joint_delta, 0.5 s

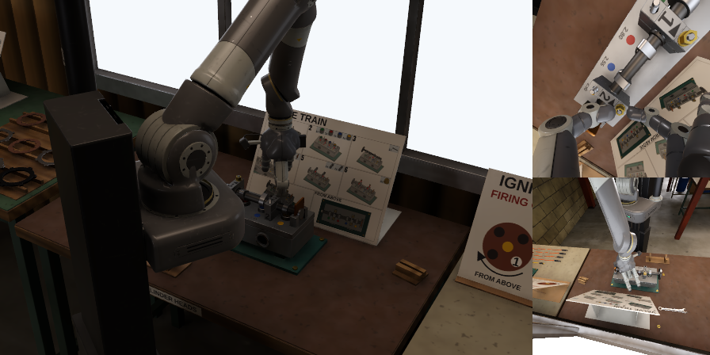R joints -11 45 31 115 -53 45 -6, 429 265 156, -5 -10 -99, 41 90 -11, 16, tips 0 -21 158, 30 125 157, 0 18 160, -30 124 158. Torso joints 931. Base. Camera -316 -1042 1078, 41 76 -51, 88 -47 0

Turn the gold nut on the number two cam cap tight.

R501500500501497495492489t500504500i500500500m500493500r500500500 B500500500
